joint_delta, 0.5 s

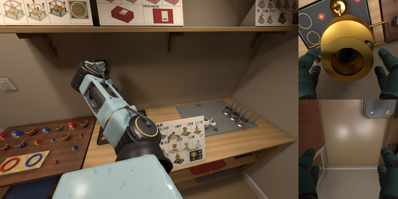R joints 25 128 -16 102 -54 94 90, 329 -477 1268, 0 0 -100, 0 100 0, 112, tips 19 -66 131, 19 66 131, -19 66 131, -19 -66 131. L joints 60 132 -102 49 -52 79 71, -91 763 1105, 1 1 -100, -94 34 0, 106, tips 19 61 131, 19 -61 131, -19 -63 131, -19 60 131. Torso joints 801. Base. Head 78 36. Camera 68 87 1517, 17 79 -59, 98 -21 0

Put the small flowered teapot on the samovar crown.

L462508547498504537458499t500500500i500500500m500502500r500500500 B500500500
